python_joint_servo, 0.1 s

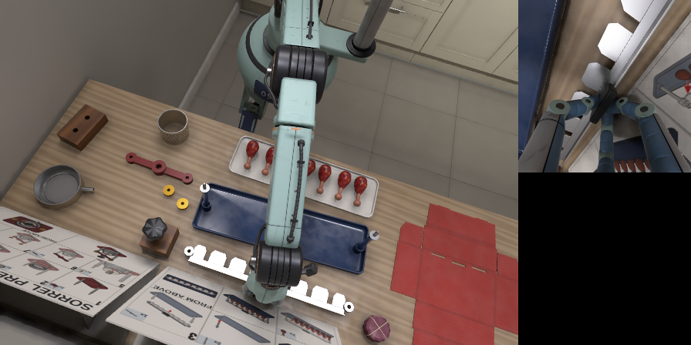R joints -10 61 45 -1 67 13, 659 117 26, -1 0 -100, 100 -5 -1, 6, tips 0 -16 145, 5 7 141, -5 7 141. Torso joints 280. Base. Camera 826 71 910, -46 -5 -89, -27 96 9
arm.servo_j([-0.170, 1.060, 0.786, -0.023, 1.169, 0.224])
arm.gripper.move(0.006)
arm.move_thumb(0.000, -0.016, 0.145)
arm.move_index(0.005, 0.007, 0.141)
arm.move_middle(-0.005, 0.007, 0.141)
torso.move(0.280)
base.move(0.000, 0.000, 0.000)

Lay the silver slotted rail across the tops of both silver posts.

arm.servo_j([-0.169, 1.019, 0.795, -0.015, 1.207, 0.211])
arm.gripper.move(0.024)
arm.move_thumb(0.000, 0.014, 0.125)
arm.move_index(-0.020, -0.012, 0.117)
arm.move_middle(0.021, -0.012, 0.115)
